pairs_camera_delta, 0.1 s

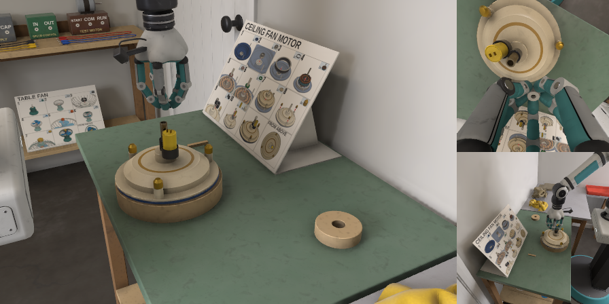R -128 -107 912, 2 88 48, 7 -48 88, 17, tips 0 -15 147, 15 -5 147, 10 14 146, -9 14 147, -15 -4 147. Base. Camera 511, -1 -89 -46

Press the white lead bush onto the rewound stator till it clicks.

position x=-2 y=+14 z=-42 rotation rx=-0.5 ry=+3.6 rz=+1.8 grip=-15 thumb thumb_x=+0 thumb_y=+5 thumb_z=-3 index index_x=-8 index_y=+3 index_z=-4 middle middle_x=-5 middle_y=-6 middle_z=-4 ring ring_x=+6 ring_y=-7 ring_z=-5 little little_x=+7 little_y=+3 little_z=-4
